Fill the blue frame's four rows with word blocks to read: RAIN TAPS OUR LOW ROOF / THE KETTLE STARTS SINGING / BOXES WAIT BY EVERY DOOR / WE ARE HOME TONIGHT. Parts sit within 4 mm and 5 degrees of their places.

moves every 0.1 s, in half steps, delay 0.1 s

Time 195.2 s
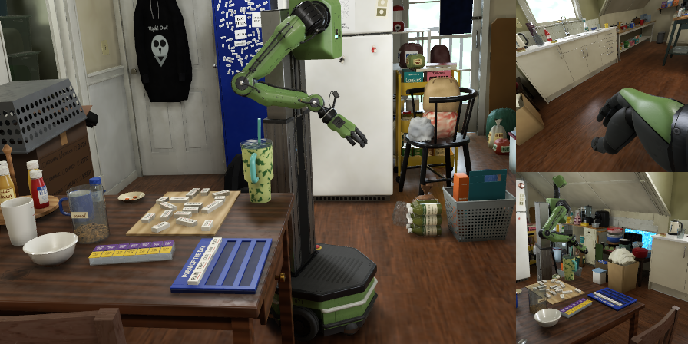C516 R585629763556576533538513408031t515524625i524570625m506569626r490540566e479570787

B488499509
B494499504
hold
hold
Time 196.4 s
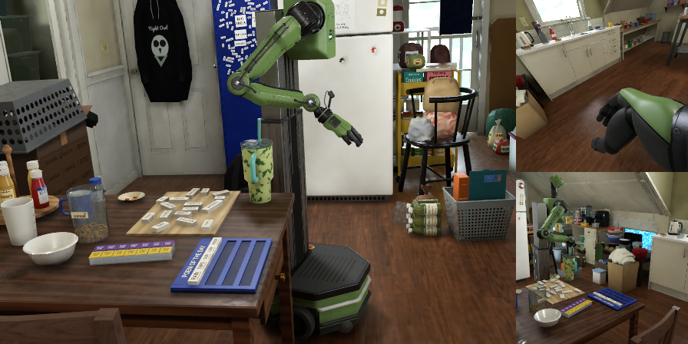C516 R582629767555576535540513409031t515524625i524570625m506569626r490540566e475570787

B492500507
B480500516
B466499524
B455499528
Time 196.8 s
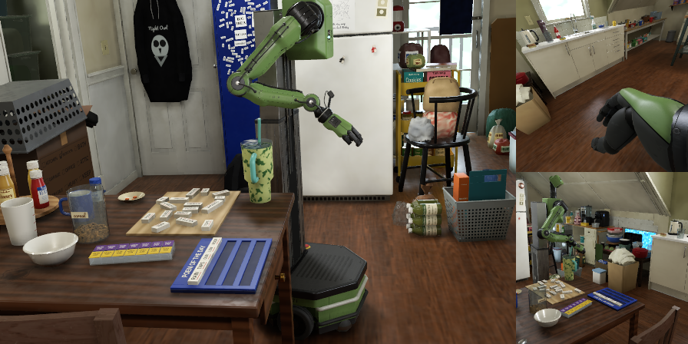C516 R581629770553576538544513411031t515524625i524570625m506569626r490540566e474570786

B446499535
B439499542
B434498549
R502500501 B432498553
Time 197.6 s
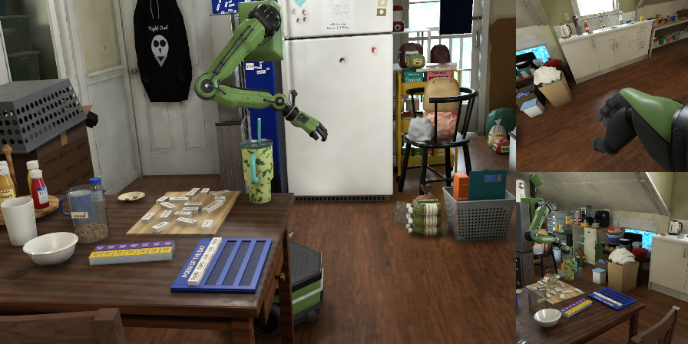C516 R549628798541576550567513426031t515524625i524570625m506569626r490540566e443570785

B461500533
B473500524
B486501513
R503502497 B491501506
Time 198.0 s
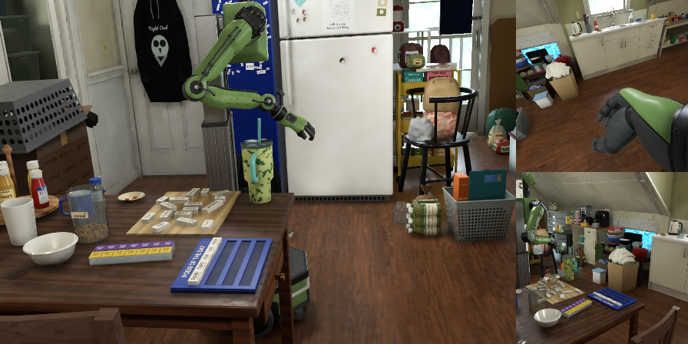C516 R538628805537576554572513432031t515524625i524570625m506569626r490540566e433571782

B483501503
B467501503
B452500502
B445500502
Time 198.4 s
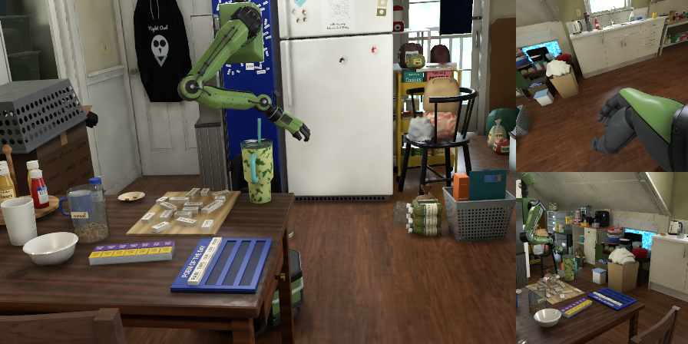C516 R531629805536576554573513433031t515524625i524570625m506569626r490540566e426570781

B444500501
B451501501
B464500501
R506500501 B481500502
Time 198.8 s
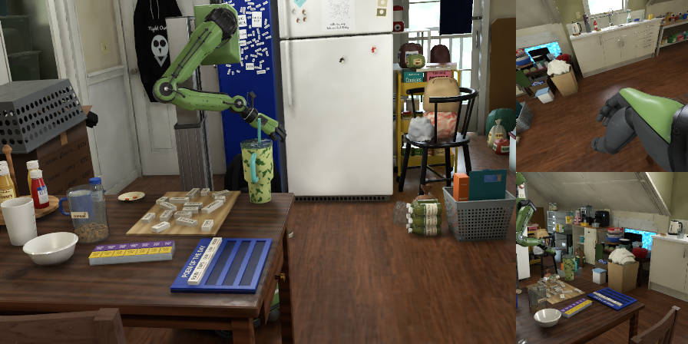C516 R508629805536576554573513433031t515524625i524570625m506569626r490540566e404570782

hold
hold
hold
hold
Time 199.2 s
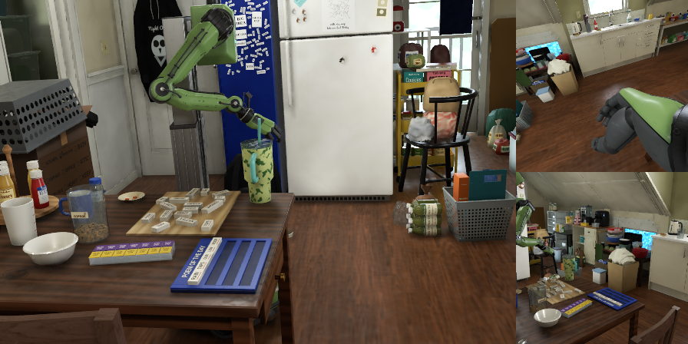C516 R506629806536576554573513433031t515524625i524570625m506569626r490540566e400570782

hold
hold
hold
hold
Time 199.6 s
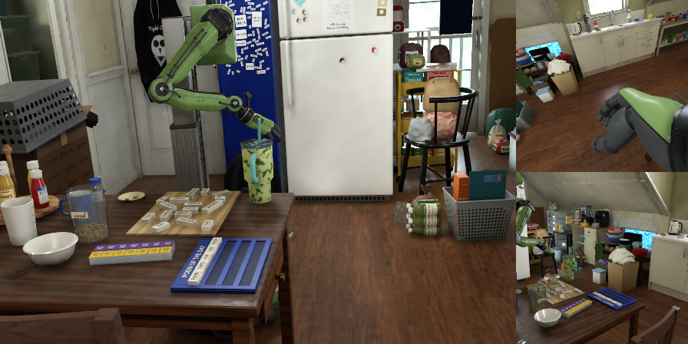C516 R505628806536576554573513433031t515524625i524570625m506569626r490540566e400570782

hold
hold
R500498500
R500488500e500488500
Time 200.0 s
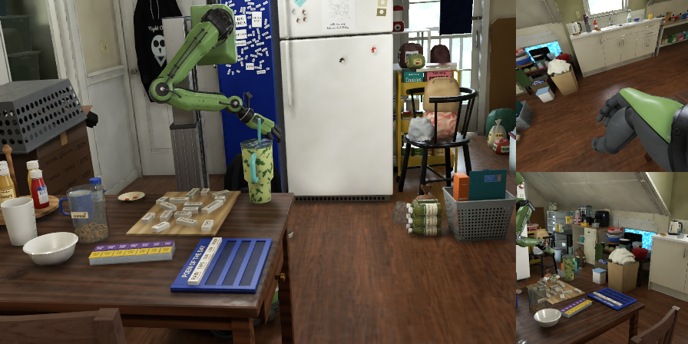C516 R506629806536576554573513433031t515524625i524570625m506569626r490540566e400570782

R500472500e500472500
R500456500e500456497
R498446501e499450493
R498444501e499450493
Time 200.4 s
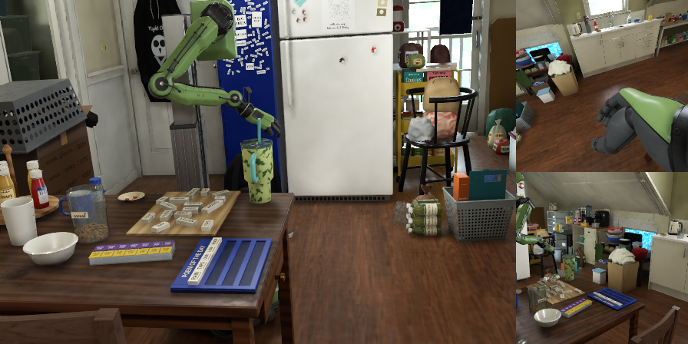C516 R506622806536576554573513433031t515524625i524570625m506569626r490540566e400565781

R500448500e501452494
R500452500e500454497
R500456500e500456500
R500466500e499460508
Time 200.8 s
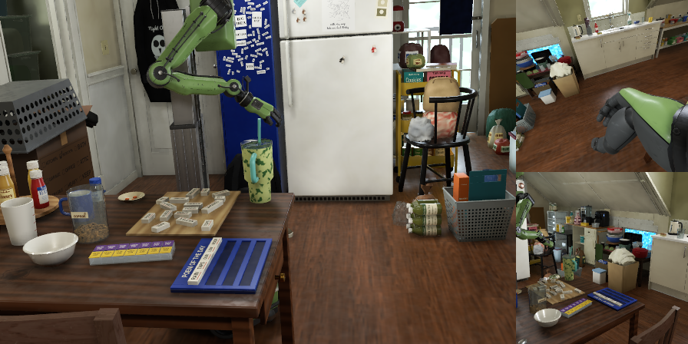C516 R506610806536576554573513433031t515524625i524570625m506569626r490540566e400553781

R500482500e500474510
hold
hold
hold
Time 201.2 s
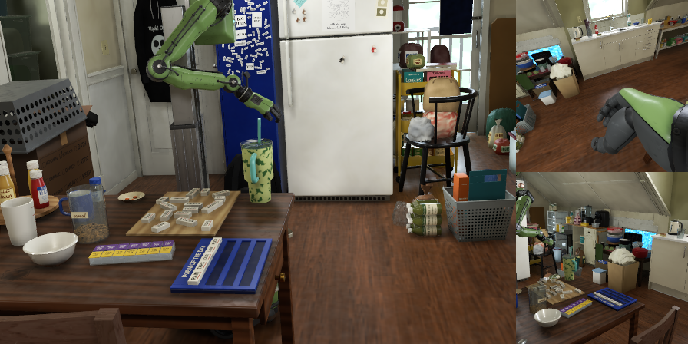C516 R506608806536576554573513433031t515524625i524570625m506569626r490540566e400549782

hold
R488520489496494501500
R474544475490486500500
R456564459486480501500
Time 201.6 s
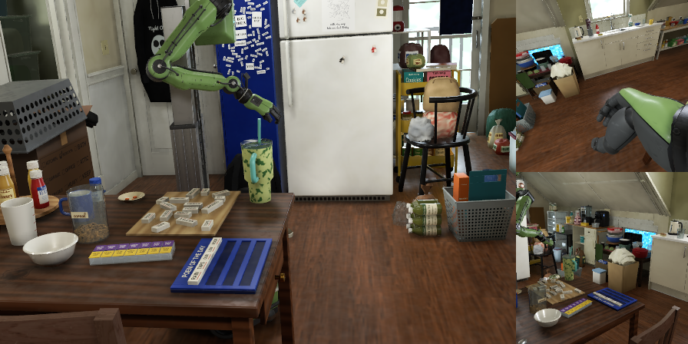C516 R503612803534578553576511436031t515524625i524570625m506569626r490540566e400548779

R446572446483476501500
R439572439481474502500
R434568435481474502500
R431560432483476504500
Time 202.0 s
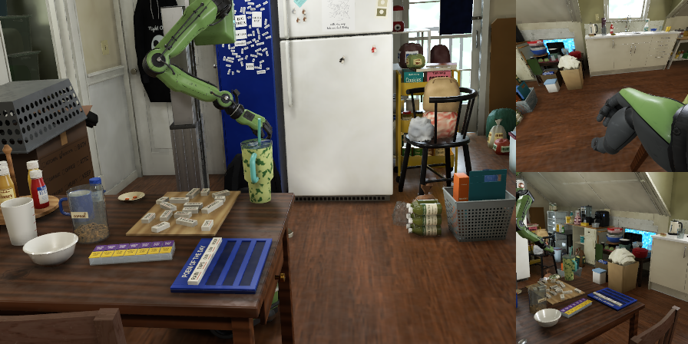C516 R493625793525584549585506447031t515524625i524570625m506569626r490540566e400543771

R429554429483476504500
R431546425484476503500
R428540422484476503500
R428532419483476504500
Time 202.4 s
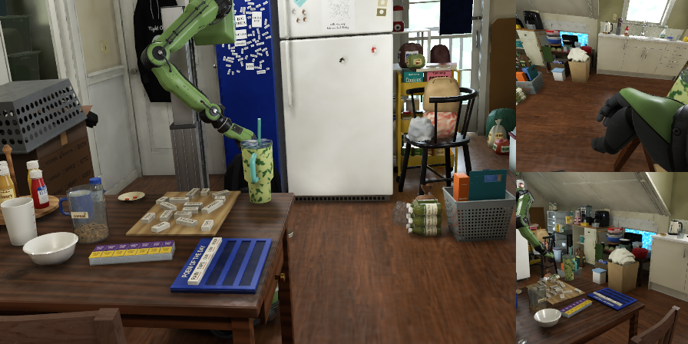C516 R478636778515589542593502462031t515524625i524570625m506569626r490540566e402537763

R427526418483476504500
R427522418483478504500
R426518416483480504500
R426512416483480504500
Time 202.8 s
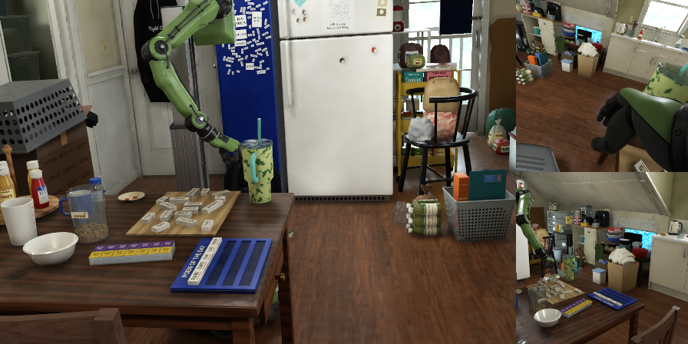C516 R462641760507594533598500478031t515524625i524570625m506569626r490540566e404532756

R426510416481480505500
R421514420478484508500
R420520431476488509500
R430528456478494508500
